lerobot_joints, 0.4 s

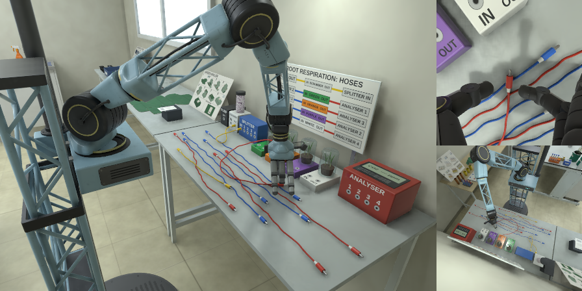R joints 40 55 41 108 113 -42 -9, 695 -134 43, 5 -11 -99, -62 -78 5, 40, tips 0 -38 163, 30 121 160, 0 25 160, -30 125 157. Torso joints 608. Base. Camera -23 -839 659, 46 78 -43, 86 -51 0
{"j1.pos": 40.3, "j2.pos": 55.2, "j3.pos": 40.7, "j4.pos": 107.9, "j5.pos": 113.3, "j6.pos": -41.6, "j7.pos": -8.8, "grip.pos": 26, "thumb_x.pos": 0.0, "thumb_y.pos": -38.2, "thumb_z.pos": 163.0, "index_x.pos": 30.3, "index_y.pos": 121.1, "index_z.pos": 160.2, "middle_x.pos": 0.0, "middle_y.pos": 25.1, "middle_z.pos": 160.4, "ring_x.pos": -30.3, "ring_y.pos": 124.5, "ring_z.pos": 157.0, "t1.pos": 608.2, "forward.pos": 0.0, "left.pos": 0.0, "turn_left.pos": 0.0}

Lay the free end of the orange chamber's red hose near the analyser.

{"j1.pos": 40.2, "j2.pos": 55.2, "j3.pos": 40.7, "j4.pos": 107.8, "j5.pos": 113.3, "j6.pos": -41.6, "j7.pos": -8.8, "grip.pos": 17, "thumb_x.pos": 0.0, "thumb_y.pos": -26.7, "thumb_z.pos": 157.6, "index_x.pos": 30.3, "index_y.pos": 124.8, "index_z.pos": 156.7, "middle_x.pos": 0.0, "middle_y.pos": 21.8, "middle_z.pos": 160.3, "ring_x.pos": -30.3, "ring_y.pos": 124.8, "ring_z.pos": 156.8, "t1.pos": 608.2, "forward.pos": 0.1, "left.pos": 0.0, "turn_left.pos": 0.0}
